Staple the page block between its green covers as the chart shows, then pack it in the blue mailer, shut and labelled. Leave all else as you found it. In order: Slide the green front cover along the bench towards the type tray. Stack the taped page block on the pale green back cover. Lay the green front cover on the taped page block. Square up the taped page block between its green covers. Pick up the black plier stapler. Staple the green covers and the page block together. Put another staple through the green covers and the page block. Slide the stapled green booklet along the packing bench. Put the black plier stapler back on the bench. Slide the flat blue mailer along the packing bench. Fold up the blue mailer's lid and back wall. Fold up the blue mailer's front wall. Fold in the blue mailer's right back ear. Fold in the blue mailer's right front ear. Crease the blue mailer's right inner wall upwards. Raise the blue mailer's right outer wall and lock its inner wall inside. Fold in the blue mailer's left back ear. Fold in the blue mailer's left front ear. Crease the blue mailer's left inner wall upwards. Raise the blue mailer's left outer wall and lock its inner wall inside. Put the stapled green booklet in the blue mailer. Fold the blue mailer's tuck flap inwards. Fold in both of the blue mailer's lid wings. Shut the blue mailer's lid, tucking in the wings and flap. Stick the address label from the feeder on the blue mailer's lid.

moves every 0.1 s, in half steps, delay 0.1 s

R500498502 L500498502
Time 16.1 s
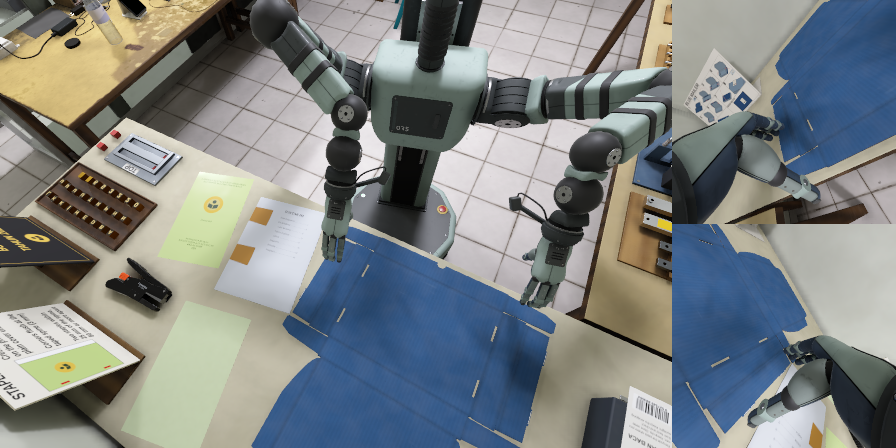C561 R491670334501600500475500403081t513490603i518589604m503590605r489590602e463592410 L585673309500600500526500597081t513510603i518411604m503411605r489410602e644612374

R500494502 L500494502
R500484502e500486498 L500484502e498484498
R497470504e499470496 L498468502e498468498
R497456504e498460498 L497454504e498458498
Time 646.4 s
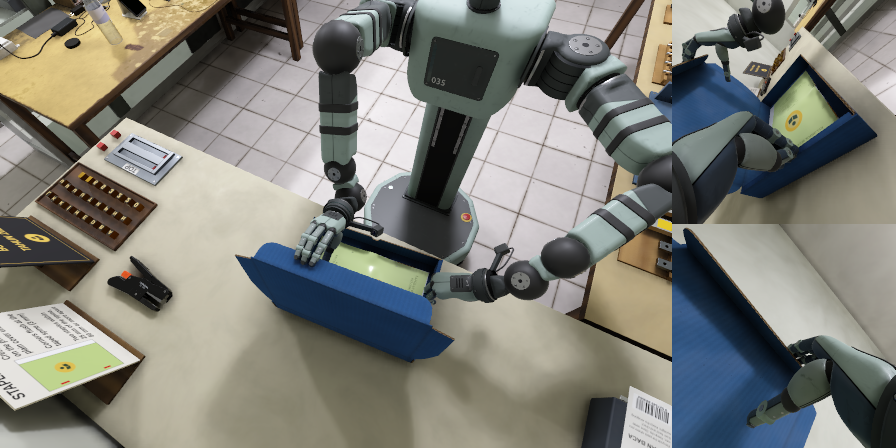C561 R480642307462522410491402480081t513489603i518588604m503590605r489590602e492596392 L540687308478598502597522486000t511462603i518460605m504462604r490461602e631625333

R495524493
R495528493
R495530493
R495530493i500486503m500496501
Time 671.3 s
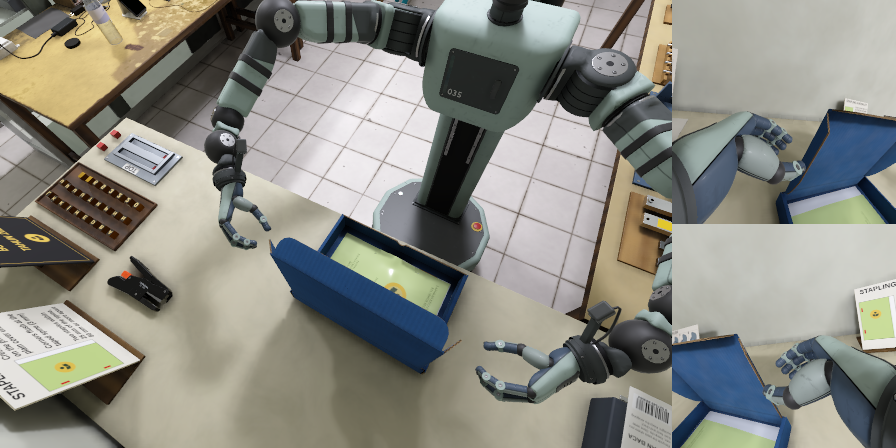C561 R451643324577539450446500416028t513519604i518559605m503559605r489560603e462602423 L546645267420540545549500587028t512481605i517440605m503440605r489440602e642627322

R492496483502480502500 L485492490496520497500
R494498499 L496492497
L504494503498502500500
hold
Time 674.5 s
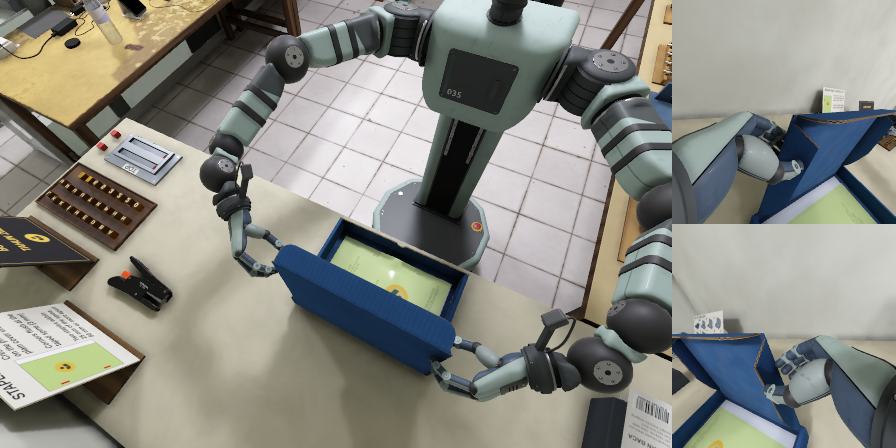C561 R461643311583543465461501408026t512520605i517559606m503559605r489559602e466611410 L530644270429542557562499578022t511478604i517443605m503443605r489443602e624622319

L490496513r500501500
L488498514r500501500
Ri501500500 L484498516500500500500i500502500
Rt503502499 L482498516r500502499
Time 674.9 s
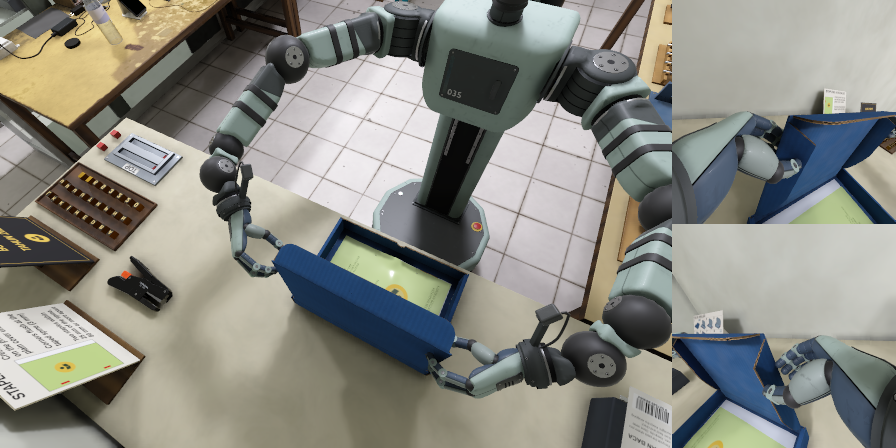C561 R461643311583543465461501408027t512519605i517558605m503559605r489559602e466611410 L528644271428542555561499580019t510475604i517444605m503444605r489446602e625623319

L482498514t503498500
L486498510t503497500
Rt502502500 L491498507t503494499i500505499m500502500r500501500
Rt501501500r500499500 L495498503t503492498m500503500
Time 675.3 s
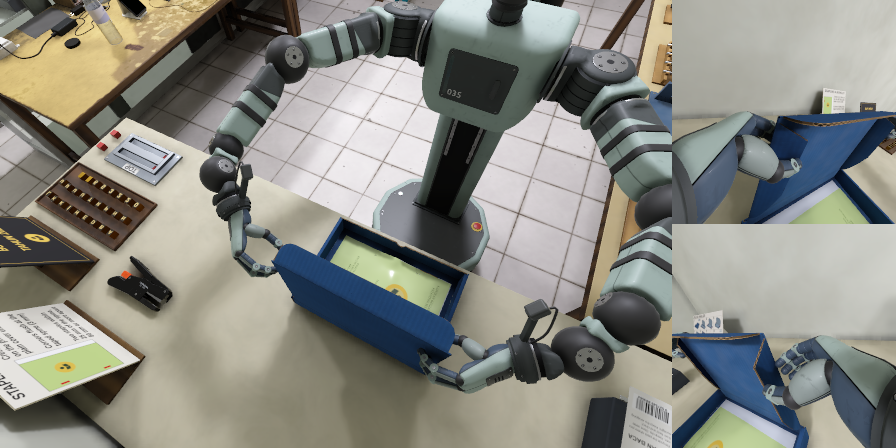C561 R461643311583543465461501408027t513519604i518559605m503559605r489559602e466611410 L525644273428542555561499580020t511476604i517444605m503444605r489447602e624623319

Rt500505500i500498500m500498500r500496500 L496496501t503491498i500505499
Rt500508498i499496499m500497499r500495500 L496496501t502491498i500506499m500503500r501501500
Rt501507499 L496496501t502490497m500503499
Rt501504499i500497499m500499499 L496496501t502490497i500507498m500503499r500501500
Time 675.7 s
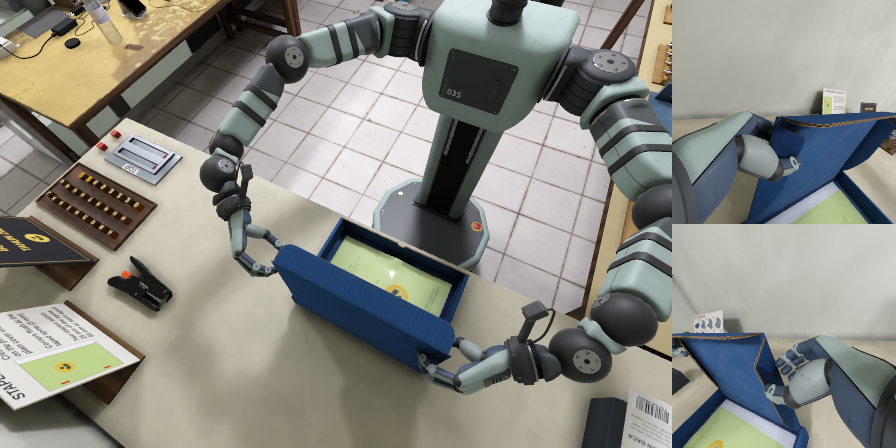C561 R461643311583543465461501408024t512522604i518559605m503557605r489556603e466611410 L524644272428542555561499580013t512472603i517447604m503446605r489447602e622623319

Rt501501500i500498500m500501500 L496496501t502489497i500507498m500503499r500501500
Rt501500500 Lt502489497i500507498m500503499r500501500
Ri500499500 Lt502488496i500507498r500502500
Rt501499501 Lt503488496i500508498m500503499
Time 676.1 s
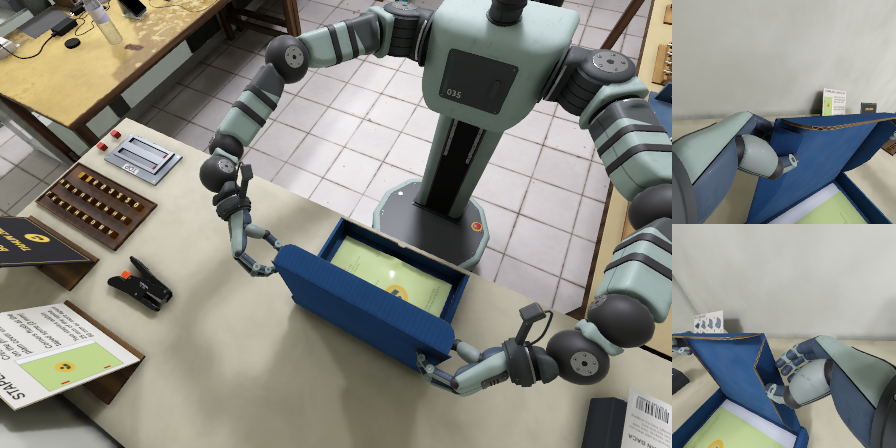C561 R461643311583543465461501408023t511522604i517558605m503557604r489554602e466611410 L523644272428542555561499580005t512468603i518451604m503450604r490449602e621623319

Lt503488495i499508497m500503499r500502499
Rt501499500i500501500m500501500 Lt503486495i499509497m500504499r500502499
R497498506t501500500i500500501r500505500 Lt503485494i499510497
R488500510 Lt503484493i500510496m501504499
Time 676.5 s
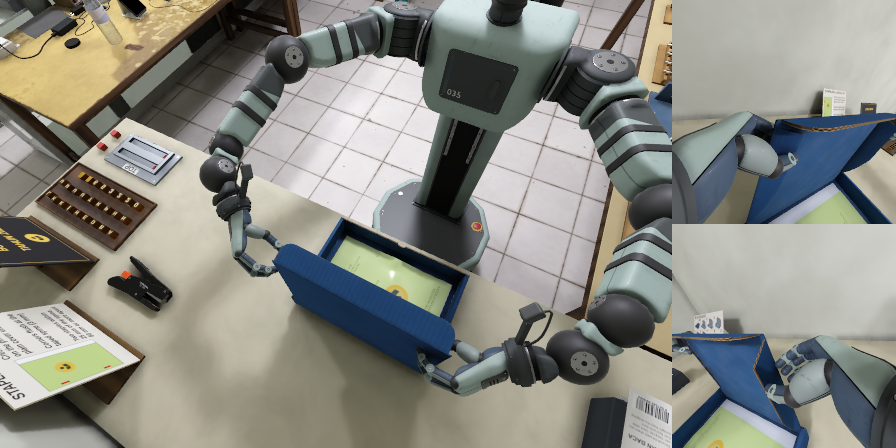C561 R461643311583543465461501408024t511521604i517558605m503557605r489554602e466611410 L523644272428542555561499580004t512467603i517452604m503451603r490451601e621623319

R484500512t501499501i500501500m500501501 Lt503482493i500512496m501505499
R482500512500498500500t501498501i500500499 Lt503483493i500511496
R486498498t501497501 Lm500505498
R490500488
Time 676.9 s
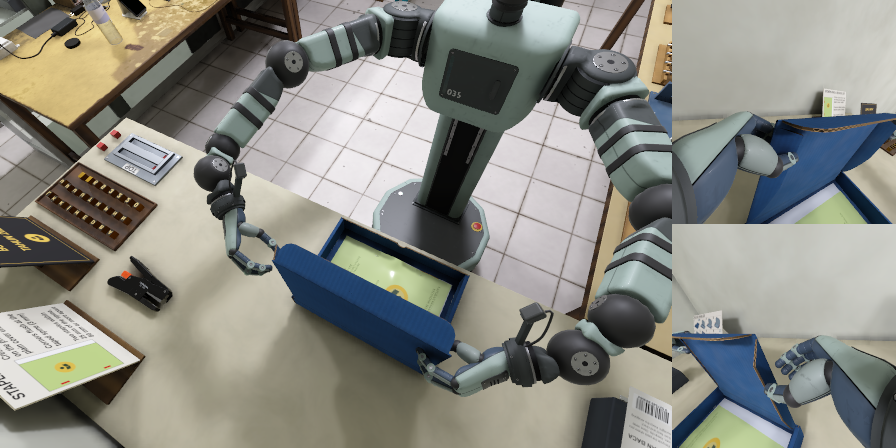C561 R457643312584543466462501407025t512521605i517558605m503559605r489559602e466617409 L523644272428542555561499580003t511467603i517452604m504452604r490451601e621623319

R495500491
Lt504480491i500513495m500506497r500501500
Rt501502499 Lt504477489i500515494m500507497
Rt501503499 L501498506t504475487i500516492m501508496r500502500
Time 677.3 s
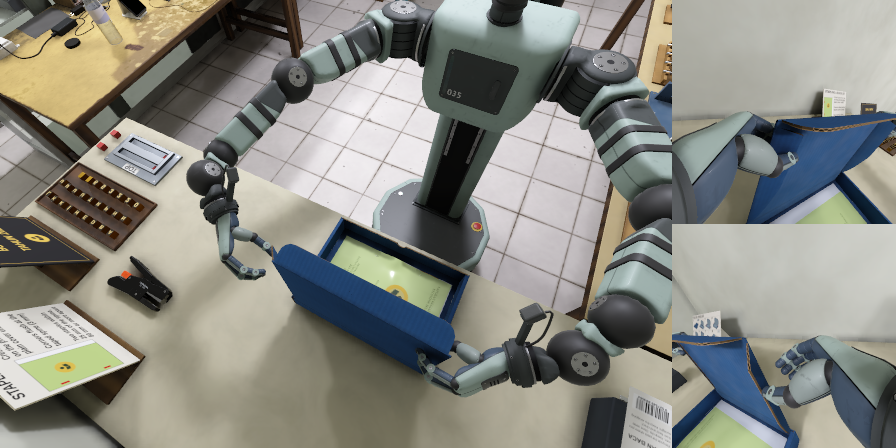C561 R455644310584543466462501407028t512518605i517558605m503559606r489559602e467621407 L523644272428542555561499580003t511467603i517452604m503452604r490452601e621623319

R504496503
R498494498500498502500t502504499 Lt504474486i496516492m501508496
R496494497500496500500i500501500r500501500 Lt503473486i493515493r500502500
R509496495t504506499m500501500e520528475
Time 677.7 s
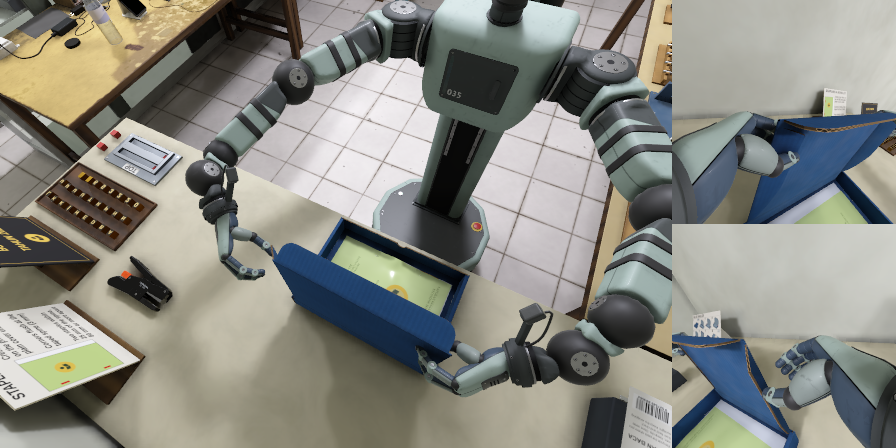C561 R455643310584543467463501407030t511516605i517558605m503559606r489559602e468622405 L524644272428542555560499580002t513468604i525454604m504453604r490453601e621623319

R527496492t504507499e510508483
R540496489 Li492516493r500503499
R544496488t505512499
R542498488498502500500t506515499
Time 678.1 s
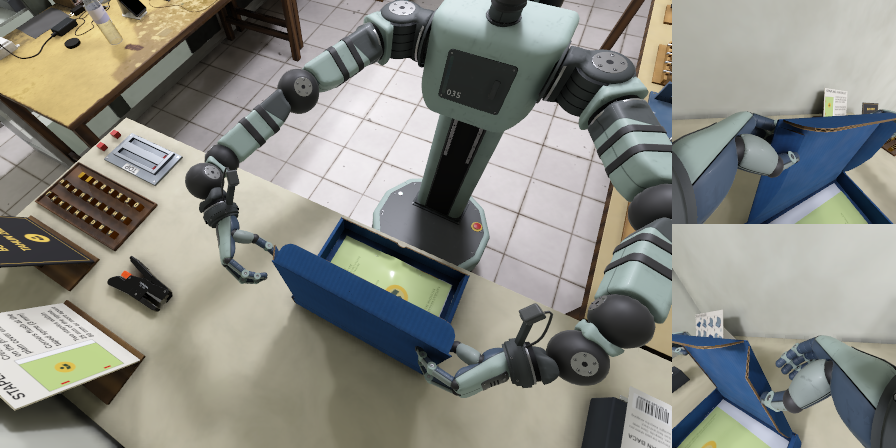C561 R457643308584543468464501407036t510511605i517559605m503559606r489560603e470624403 L523644271428542555560499580002t512467603i522452605m504453604r489453602e621623319

R538498489t506518498
R525496493t505520498 Lt506475487m500509496r501505498
Rt505520497
Rt504519497
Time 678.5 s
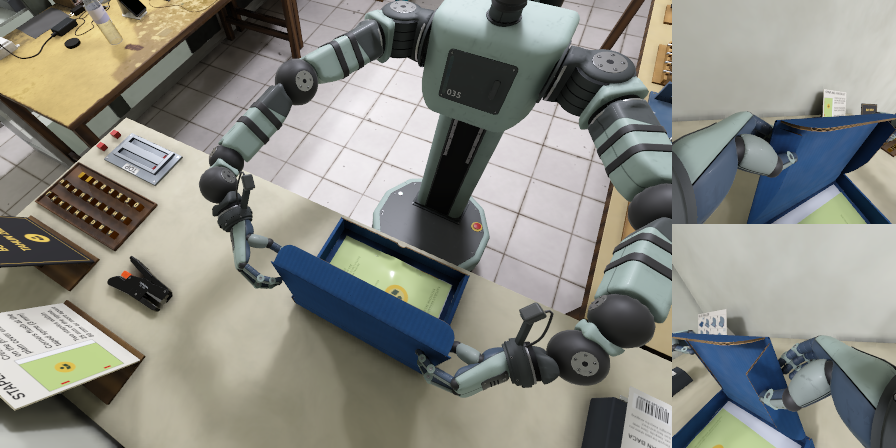C561 R464643306585543468464501407034t513513605i517559605m503560606r489560603e470619403 L523643272428542555560500580002t510466603i514452605m504452604r489453602e621623319

Rt503516497
hold
hold
Rt502509497
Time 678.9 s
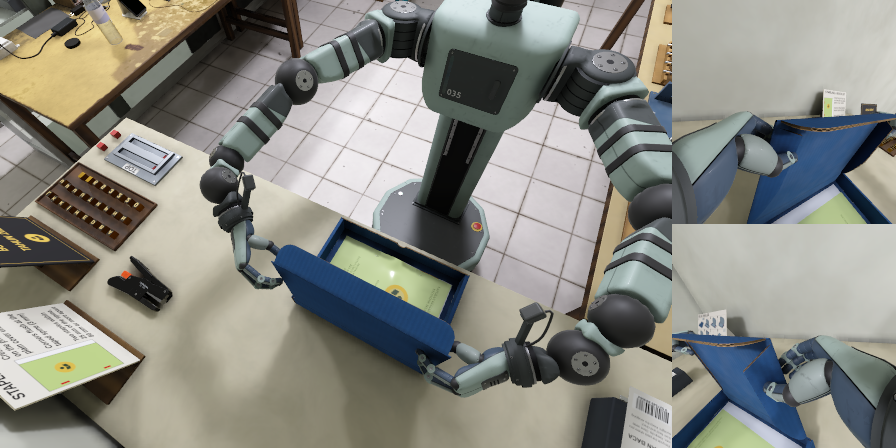C561 R464643306584543468464501407024t514523604i517559605m503560606r489560603e470619403 L523643272428542555560500580002t511467603i514452605m503452604r489453602e621623319

R508496501t500504499i500499500m500497499r500497500
R512496498t499501500i500501501m500499500r500496500
R519498497t499506499i500498500m500498499r500495500
R523500495
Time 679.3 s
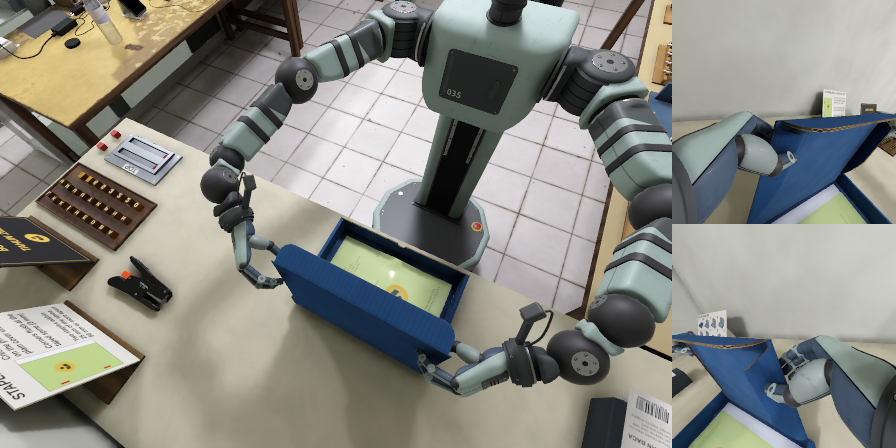C561 R464643306584543467464501407024t512522604i517559605m503558605r489557603e470618403 L523643272428542555561500580002t511467603i514452605m503452604r489453602e621623319

R523502493
R523500491
R521500493
R521498493
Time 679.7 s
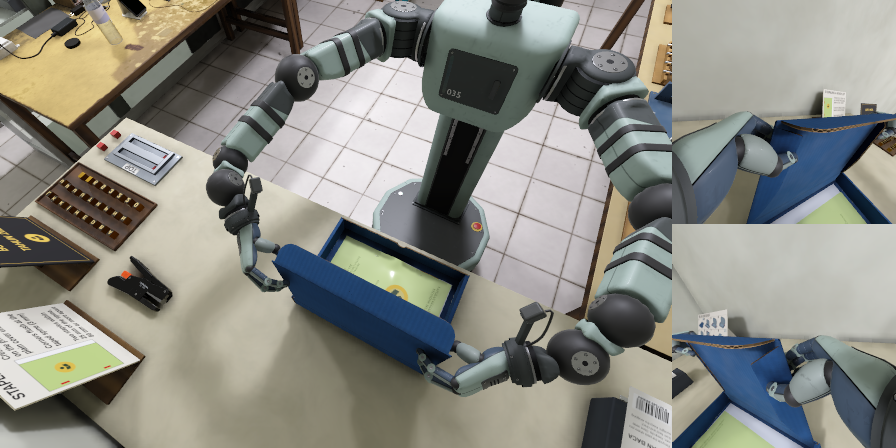C561 R467643304584543467464501407020t511525604i517557605m503557604r489554602e471616402 L523643272428542555561500580002t511467603i514452605m503452604r489453602e621623319

R517498494
R513498496t502506499i500499500m500499500
R507498497t502508498i500497499m500498500r500499500 Lt505475488i502518492
Rt502509498i500497499m500498500
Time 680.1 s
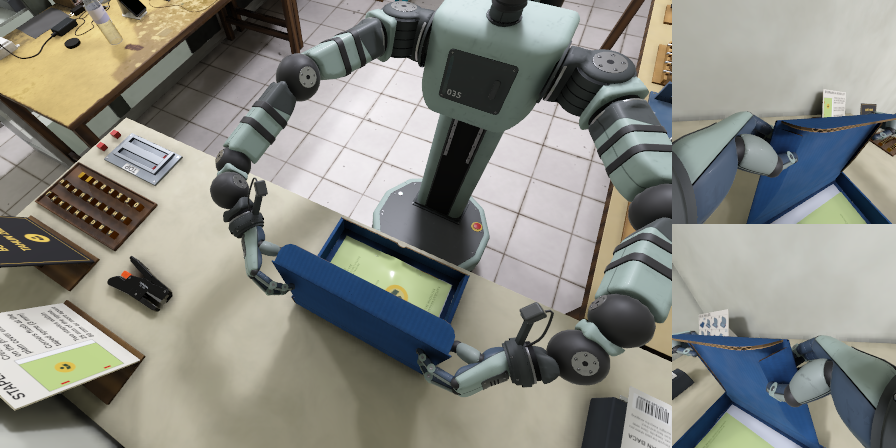C561 R469643303584543468464501407019t511525604i517557605m503557604r489554602e472615402 L523643272428542555561500580002t511467603i514452605m503452604r489453602e621623319

R504498499t502510498i500496499m500498500
R504496499t502510498m500498500r500499500 Li497516492
R504496499t502510497i500497500m500498500
R504496499t502511496i500496499m500497499r500498500 Lt503474487i495514493
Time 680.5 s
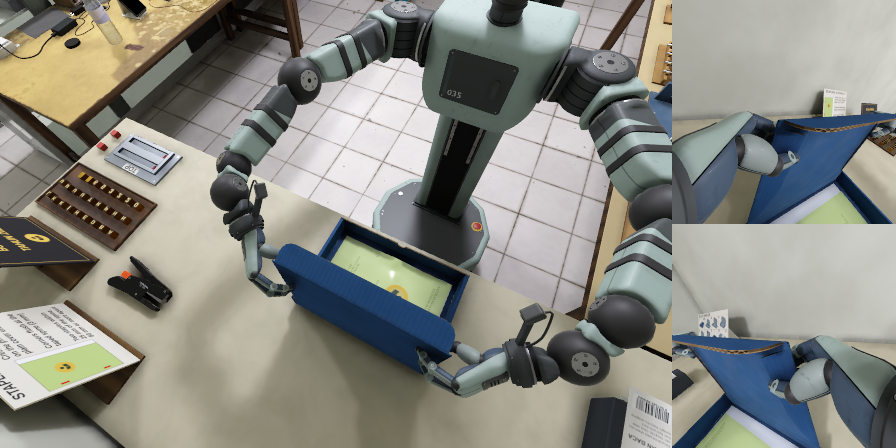C561 R469644302584543468464501407012t511529603i517552604m503554604r489553602e472617401 L524644271428542555560499580002t512468604i523453605m504453604r489454601e621623319

R504496499500502500500t503513495i500496499m500497499
Rt503515495i500496499m500497499r500498500
R504496501t503515495 Li496517492m500509495
Rt503516495i500498500m500498500
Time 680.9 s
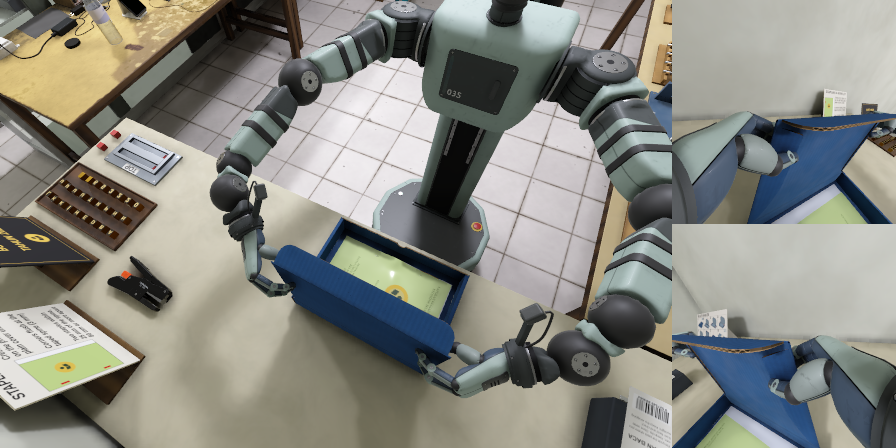C561 R469644301584543467463501407007t512530603i517547603m503550603r489551602e472617400 L523644271428542555560499580002t512467604i521452605m503452604r489453602e621623319

Rt503518494i500497500m500498500r500499500
Rt503519493i500497499m500498500
Rt503520492
Rt503521491i500497498m500499499 Li492518491r501505498
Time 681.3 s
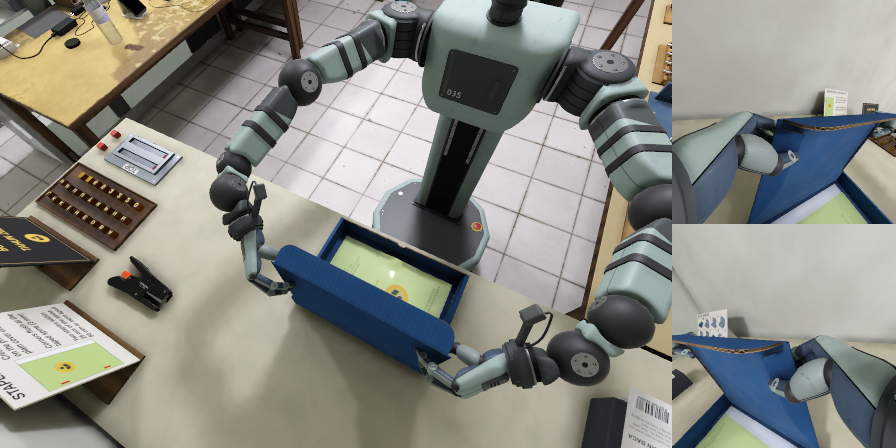C561 R469644301584543467463501407005t512530604i517546603m503548603r489550602e472617400 L523644271428542555560499580002t513467604i525453605m503453604r489454601e621623319

Rt504522490i500496498m500499499
R509496505496500501500t504522490m500499499 L504498515496502501500
R519500523487500508500t504522490i499494498m500499500 L512504528487500506500
R525502540478500513500t504522490 L522506542480500511500t505476488i501518491
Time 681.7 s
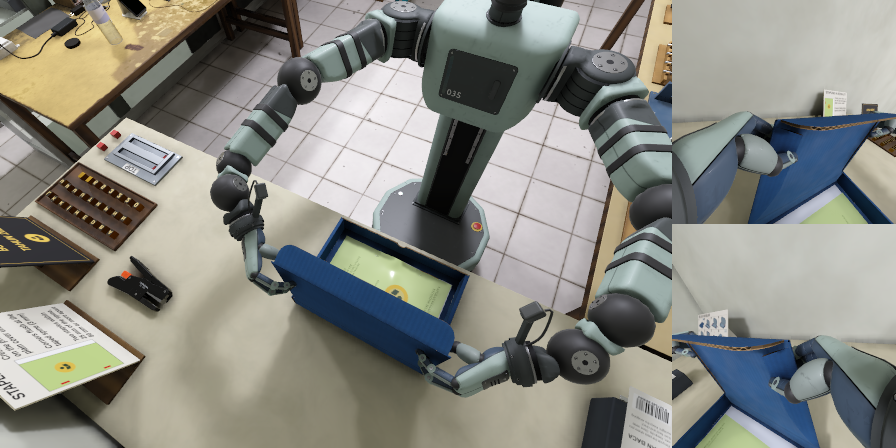C561 R470644302584543467464499407003t512532603i518547603m503547602r489550602e472617401 L523643272427543554560502580002t511466603i515452605m502452604r490453602e622623319

R529504551475500517500t503524489i499490496m500496499r500498500 L528508546478500513500e563542511
R527508550475500517500i500487495m500494498 L526510544476500515500
R526514548476500515500t504522489i500484493m501492497r500498500 L522512542474500514500t502479490i497514494m501506497r500503498
R524518546474500514500t504523488i500483492m501491496r501494498 L522516542474500514500t501480491i496513494
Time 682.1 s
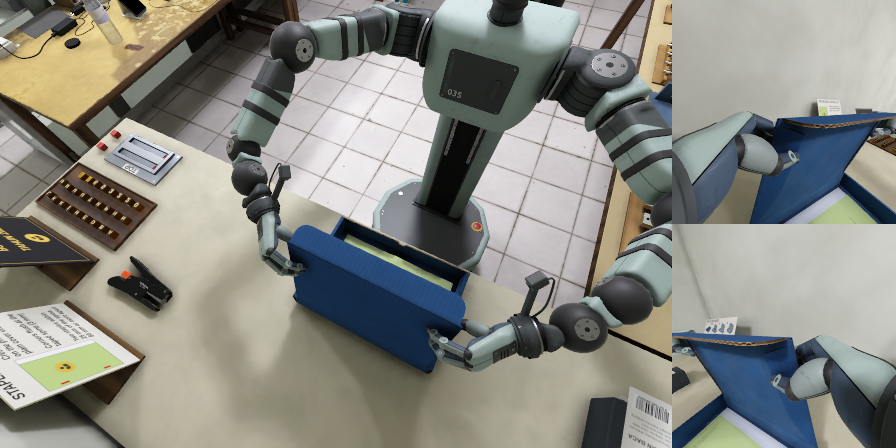C561 R475645311579545458465478409002t512535602i518550604m503549604r489549603e470603407 L529645281422543546559522578002t513468604i520453604m503454603r490455601e636631321

R526520546474498514500 L522518542474500514500t502477489i497515493m501506497
R524522544476498515500 L522522542474500512500t503474487i500516493m501507497
R525524540475500517500t499525487i492485493m500494497r500498499 L521526539474500512500i501515493
R525528540473500516500 L521530539474500514500t503474487
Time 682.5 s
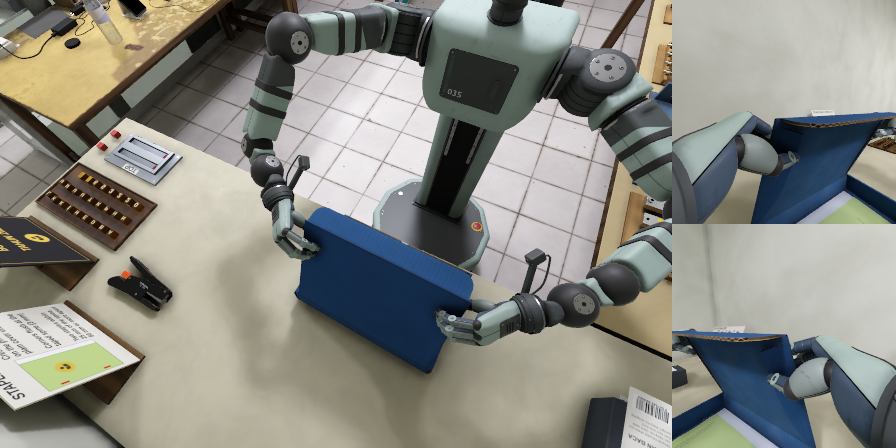C561 R480649320574544449468457416002t516533603i525548604m504547603r490545602e469600411 L534648289418543537555544571002t512468604i514453604m503454604r490455601e647635325

R523532540476498515500 L521534539474500514500t502474487m501508496
R518532533480498513500e482538510 L515530534478500511500
R509522520489500507500 L507520519489500507500
hold
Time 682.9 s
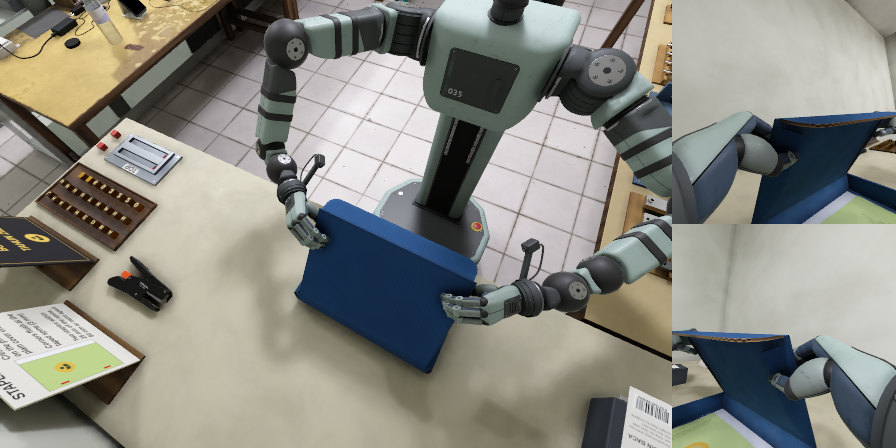C561 R484653327570542442474439425001t515534603i516549604m503548603r490547602e466605413 L538652296413540530550561562002t512468604i514453604m503454604r490455601e653640329

Rt499523488m501492496
R498508500502500500500
R501512504497500504500 L499510504498500500500
R510526518489500509500e489532507 L506526515487500506500
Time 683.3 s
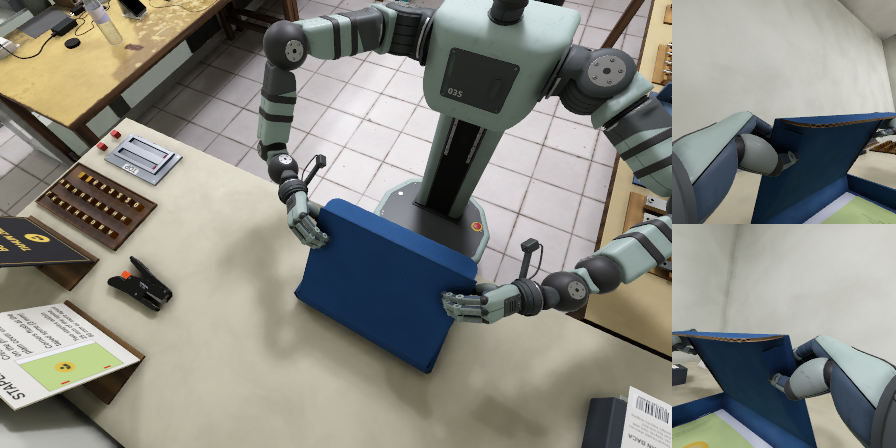C561 R484653327569542441474438426001t515534603i516549604m504548603r490547602e465606413 L538652297413539530549562562002t512468604i514453604m503454604r490455601e654640329

R518538527480500513500t498523488i501484493e484550514 L514540526478500513500t501475487i503516493e506534515
R522544533475500517500e484560514 L518546531473500516500
R524544534475500519500e486564514 L520548531473500516500
R520546529475500519500e490572515 L516550527473500516500e497520506
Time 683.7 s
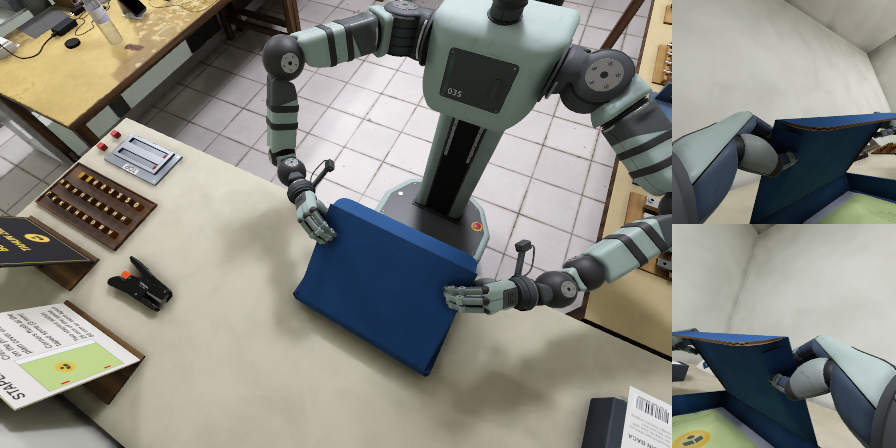C561 R488661334564538433483423439002t513534603i515548603m504548603r489547602e462617417 L542661303409534523541577548002t511468604i514453604m503454604r489454601e655647333

R519550525473500516500e494580513 L514550526471500516500e488540510
R517550523473500516500t498524488e498586516 L513550524471500516500e486550516
R513546522476500515500e501580520 L511546524476502515500
R508526513e502548512 L504526515485502508500
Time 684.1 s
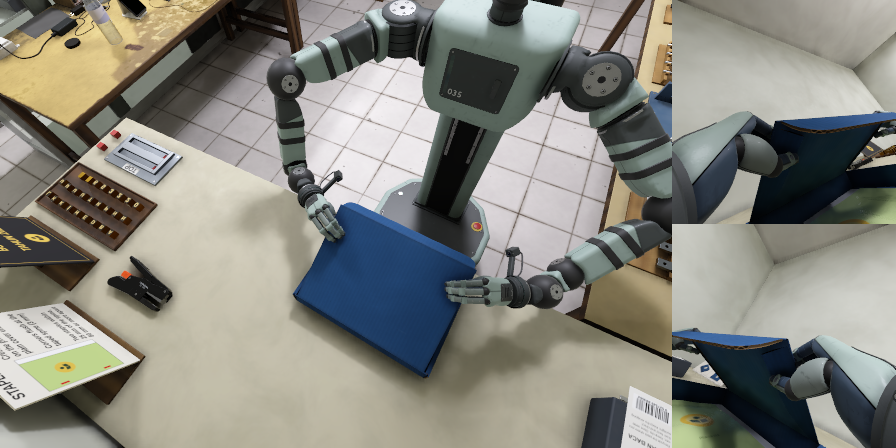C561 R491669338560532427491412454002t512534603i515548603m504548603r489547602e461630419 L545669307405527517532589534002t511468604i514454604m503454604r489454601e654653335

R503510507e501518504
R502502502500498502500 L499500504500500500500
hold
hold
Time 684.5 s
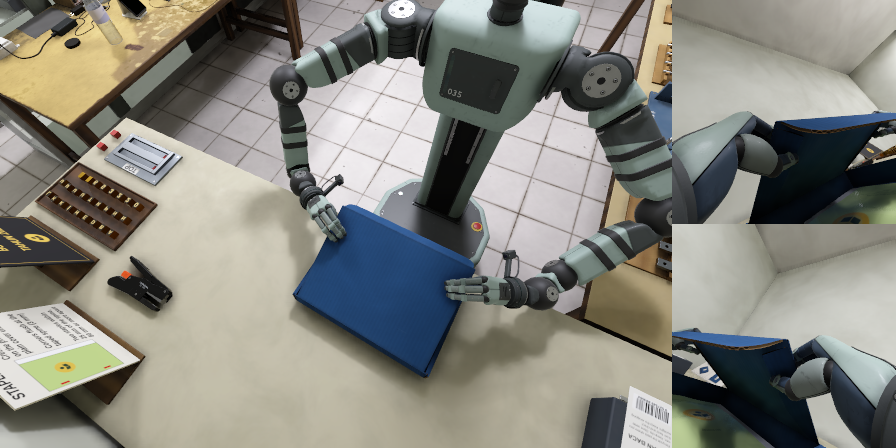C561 R491671339559531426494410458002t512534603i515548603m504548603r489547602e461636421 L545671308405526516530591530002t511468604i514454604m503454604r489454601e653656336

Ri502484493m500491496
Rt499514494i502490496m500495498r500499500 Lt500485494i502510496m500505498r500502499
Rt500501500i500499500m500499500r500499500 Lt500499500i500501500m500501500r500501500
Rt500499500i500501500m500501500r500501500e499506506 Lt500501500i500499500m500499500r500499500
hold
Ri500501500m500501500r500502500 Li500499500m500499500r500498500
Rt500500499i500501500m500501500 Lt500500499i499499500m500499500r500498500
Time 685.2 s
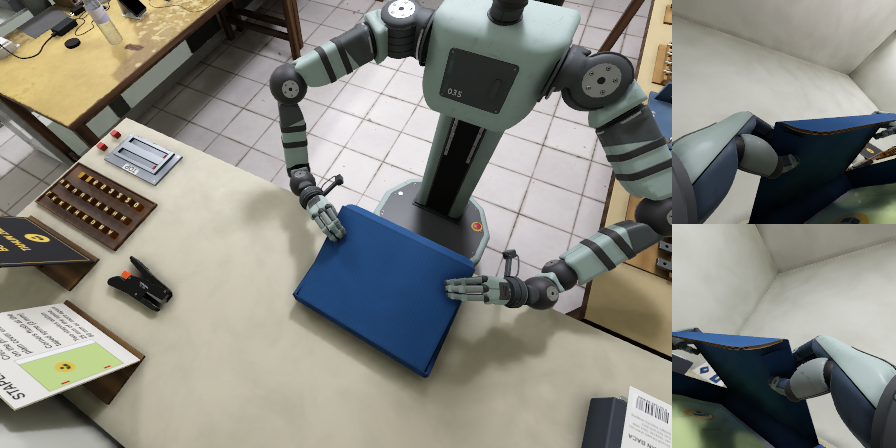C561 R491671339559531426494410457007t512531604i515550604m504550604r489549602e461636422 L545671308405526516530591530006t510471604i514452604m503452604r489453601e653656336

Rt500497500i499504500m501504500r500504500 Lt500503500i499496500m500495500r500495500
Rt500490499i500510500m500510500r500511500 Lt502508500i500490500m500490500r500491501
Rt500485500i501516501m500515501r500516499 Lt503512500i502485500m500486501r500488501
Rt501481500i501520500m499513501r501511499 L500498500t503515499i503482499m500487501r500487501
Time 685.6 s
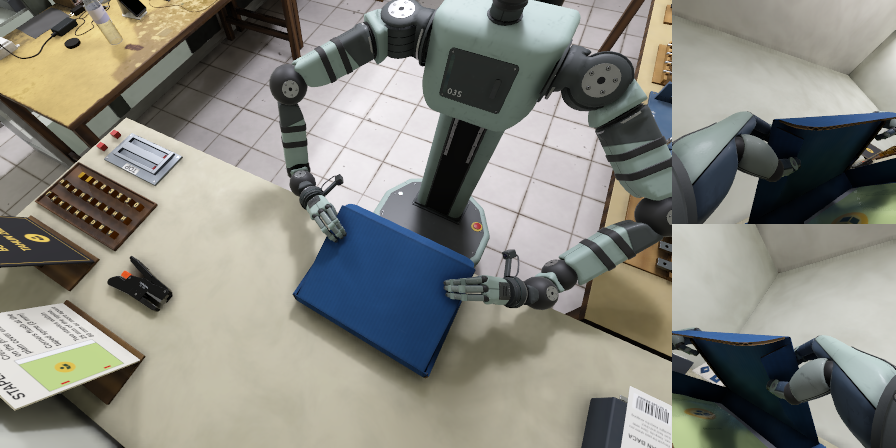C561 R491672339559531426494410457018t512525604i514556604m504556604r489554603e461636422 L545671308405526517530591530017t510476604i513447605m503447604r489448601e653656336

Rt501484499i503518499r500509499 Lt502514500i503482499m501490501r500490500
Rt501494500i503510499r500504500 Lt500506500i504492500m501495500r500493500
Rt500501500i502498500 Lt499501500i502501501
R502498502t500504501i501492501m500499500 Lt499498500i501506501
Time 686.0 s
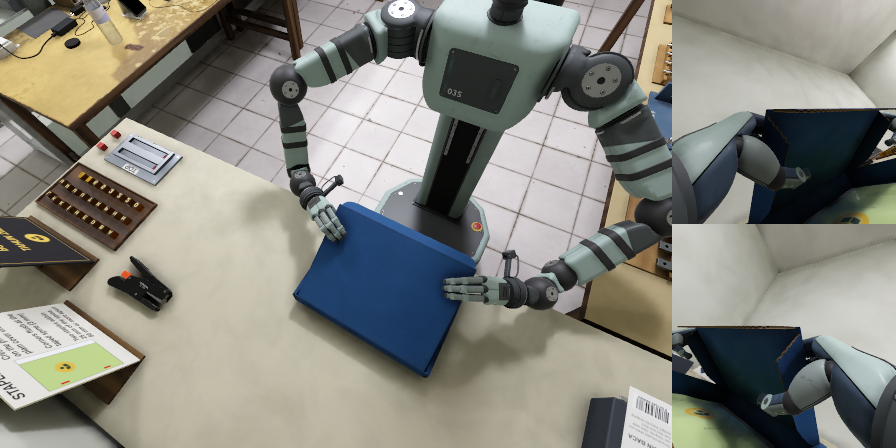C561 R491672339559531426494410457054t513507603i517577604m503569605r489568602e461636422 L545671308405526517530591530049t513491604i517426604m503433605r489434602e653656336

Ri500492501m500498500
Ri500495500
Ri500496500
hold
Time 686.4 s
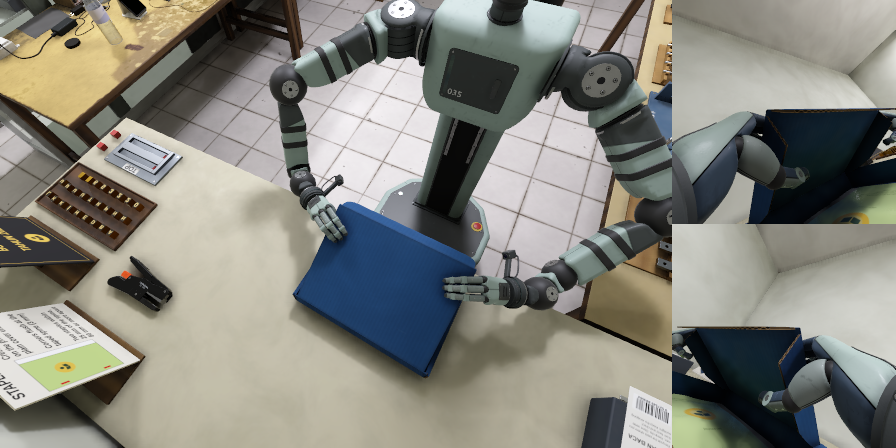C561 R491671339559531426494410457046t513511604i518570605m503568605r489568602e461636422 L545671308405526517530591530045t512489604i518432605m504432605r489433602e653656336

Ri500496501
hold
R502498502e496506512
Ri499497500 L500496502
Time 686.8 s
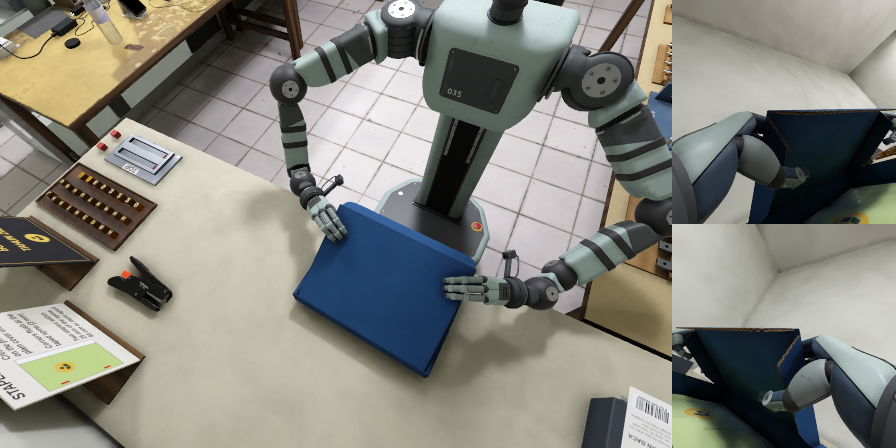C561 R491671339559531426494410457045t513511604i518568606m503568605r489568602e461636422 L545671308405526517530591530045t512489604i518432605m504432605r489433602e653656336

R500498502
R502496502e499504508 L502496502
Re499508510
R500498502
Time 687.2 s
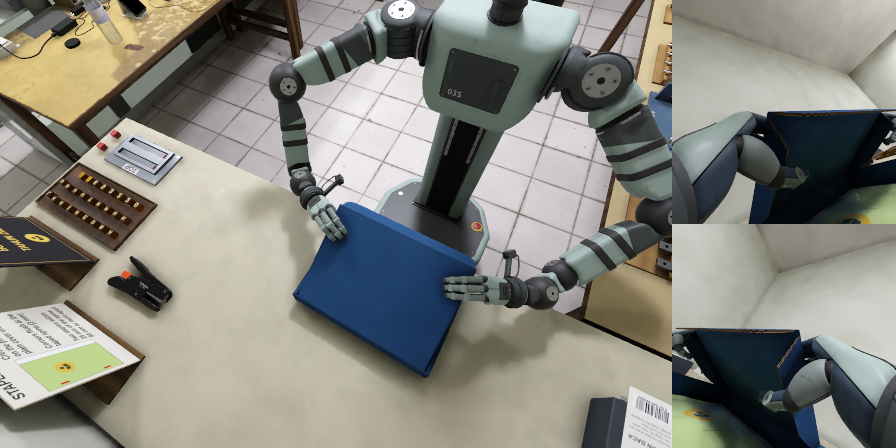C561 R491671339559531426494410457044t513511604i517567606m503568605r489568602e460637425 L545671308405526516530591530045t512489604i518432605m504432605r489433602e653656336

R500498502e499506506 L500498502
R502496502i501498499e496504514 L500496502
R495496507e496506516 L506494499
R482494514e495506523 L521494491
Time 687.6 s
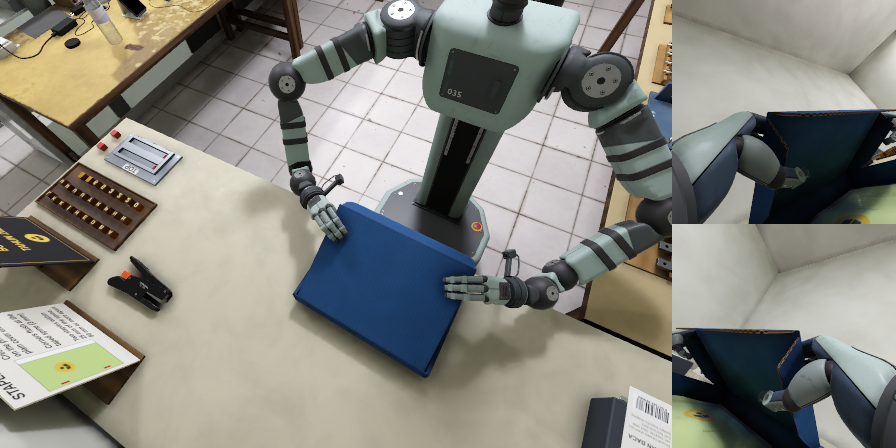C561 R491671339559531426494410457044t513511604i517567605m503568605r489568602e459637427 L545671308405526517530591530045t512489604i518432605m504432605r489433602e653656336

R473494520i500499500e494506531 L531492484
R468496524e493506535 L533494482
R466494524e496508532 L533494482
R467492522i500499500 L533494482
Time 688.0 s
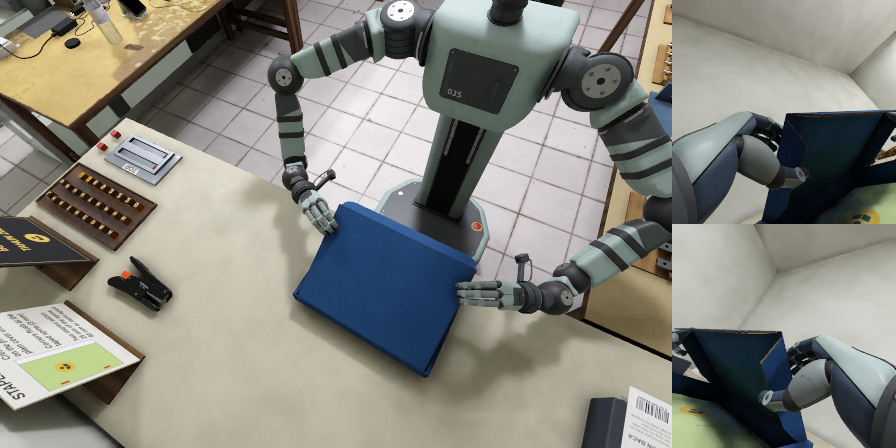C561 R485670343559531426494410457044t513511604i518567605m503568605r489568602e458638433 L551669304405526516530591530045t512489604i518432605m504432605r489433602e656654336

R460486525 L542486478
R447470535500500498500 L555470467
R451464535 L553464469
R473478520i500501500 L530478486
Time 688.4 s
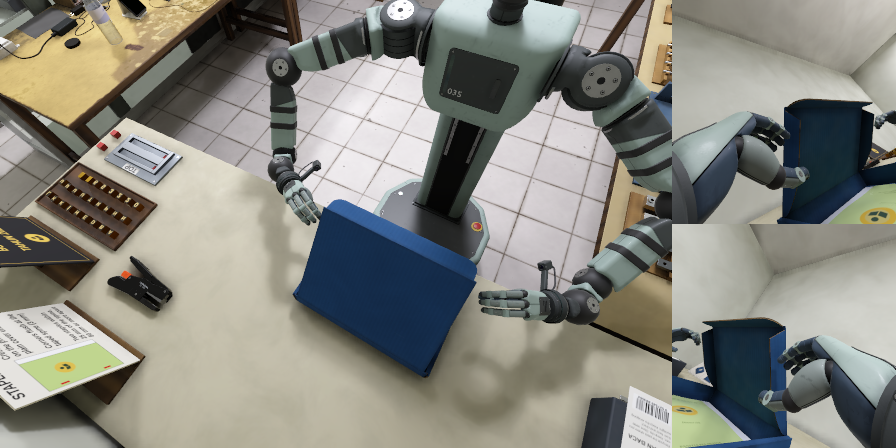C561 R475666349559531426494410457044t513511604i518567605m503568605r489568602e457637440 L561665297405526516530591530045t512489604i518432605m504432605r489433602e659650337

hold
L500500500
hold
hold
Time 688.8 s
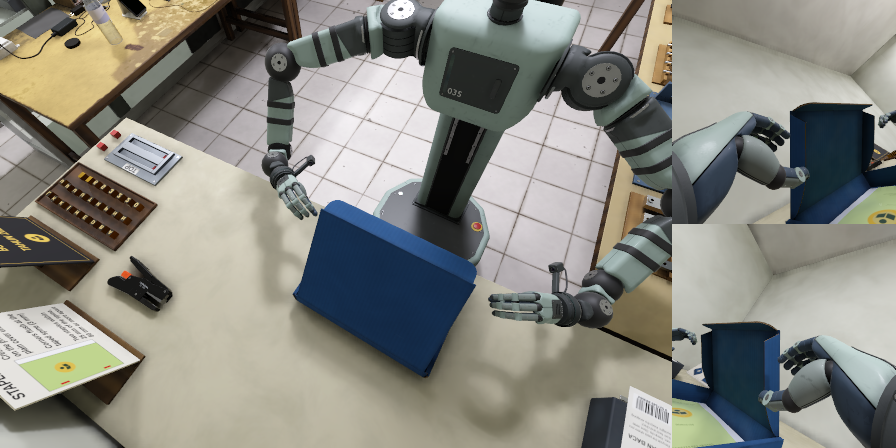C561 R473664350560531426494410457044t513511604i518567605m503568605r489568602e456635442 L563664296405526517530591530045t512489604i518432605m504432605r489433602e661649337

R507474507508500513500t500499500i500502500m500501500r500502500 L501496490491504491500t500498500i500502500m500501500r500501500
R512452512516500527500t500495500i500505500m500505500r500505500 L503496476483510479500t500495500i500505500m500505500r500505500
R516442514520498531500t500492500i500508500m500508500r500508500 L508496471479514477500
R518444515522498531500t500489500i500510500m500510500r500510500 L508496471479514477500t500496500i500505500m500505500r500505500
